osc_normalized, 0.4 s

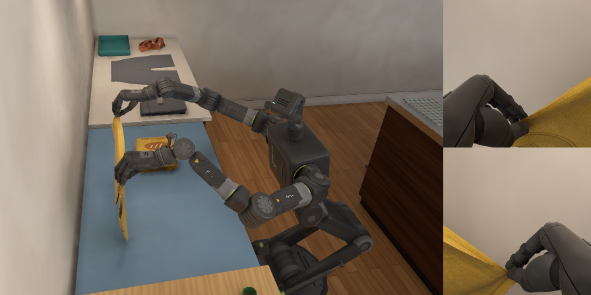R 761 -222 380, 57 0 -82, 82 0 57, 0, tips 14 41 125, 22 49 125, 8 54 128, -12 47 122, -28 49 109. L 760 209 382, 58 0 -82, -82 0 -58, 0, tips 15 -37 125, 21 -52 126, 4 -53 127, -12 -47 122, -27 -49 109. Base. Camera 730 1217 1153, -23 -80 -55, -97 24 6

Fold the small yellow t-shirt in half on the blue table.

[-0.222, 0.001, -0.173, 0.000, 0.000, 0.000, 1.00, 0.000, 0.000, 0.000, 0.000, 0.000, 0.000, 0.000, 0.000, 0.000, 0.000, 0.000, 0.000, 0.000, 0.000, 0.000, -0.223, 0.004, -0.173, 0.000, 0.000, 0.000, 1.00, 0.000, 0.000, 0.000, 0.000, 0.000, 0.000, 0.000, 0.000, 0.000, 0.000, 0.000, 0.000, 0.000, 0.000, 0.000, 0.000, 0.000, 0.000]
